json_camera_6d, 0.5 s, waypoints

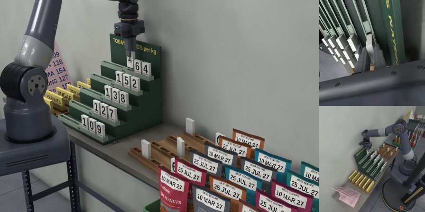R -110 -204 1853, 2 93 37, 74 -26 62, 11. Base. Camera 762, -2 -93 -37
{"arm": {"position": [-0.110, -0.204, 1.853], "rotation": [-0.670, -0.260, 0.696, 0.742, -0.261, 0.617], "gripper": 0.011}, "base": [0.000, 0.000, 0.000]}

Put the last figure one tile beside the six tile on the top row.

{"arm": {"position": [-0.110, -0.191, 1.857], "rotation": [-0.668, -0.260, 0.697, 0.744, -0.260, 0.616], "gripper": 0.000}, "base": [0.000, 0.000, 0.000]}
